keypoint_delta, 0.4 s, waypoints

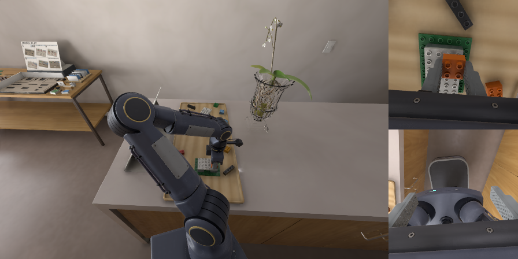R 404 233 -62, 0 100 0, 24 0 -97, 110. L 96 606 398, 0 100 0, -6 0 -100, 30. Base. Head 76 44. Camera 678, 0 70 72, 100 0 0

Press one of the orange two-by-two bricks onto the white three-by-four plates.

R500500500500500500500500500 L500510501503500528499500468 B500500500
